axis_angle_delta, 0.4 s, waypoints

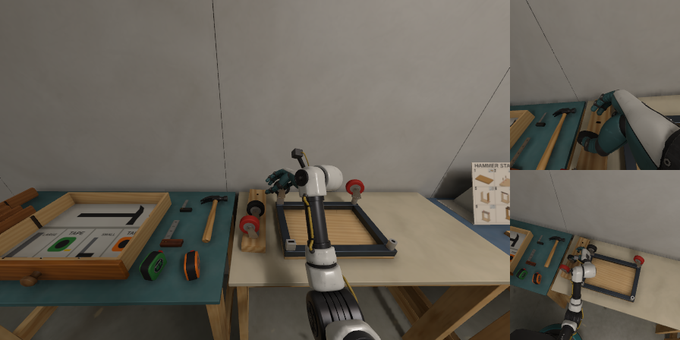R 681 -137 216, 21 74 -63, 96 -27 0, 52, tips 15 13 124, 24 80 125, 6 81 125, -10 40 66, -21 39 60. Base. Camera 146 -14 573, 88 -11 -47, -12 -99 1

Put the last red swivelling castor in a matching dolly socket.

position: 0.0 0.0 0.0; rotation: 0.40 0.64 -0.66 0.1; gripper: 5.3; thumb: 0.0 0.0 0.0; index: 0.0 0.0 0.0; middle: 0.0 0.0 0.0; ring: 0.0 0.0 0.0; little: 0.0 0.0 0.0
base: -2.5 7.5 -5.0
